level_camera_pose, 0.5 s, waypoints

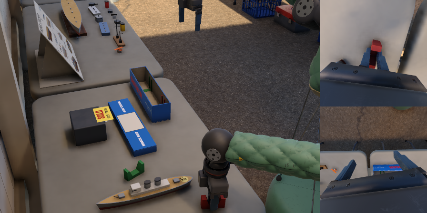R 123 583 1541, 0 100 0, 51 0 -86, 110. L 148 820 752, 0 100 -1, 8 -1 -100, 19. Camera 836, 0 55 84, 100 0 0
R531646635500600500551500414110 L537705438500600499508499400019

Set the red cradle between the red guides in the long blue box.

L536693440501600500508500400014
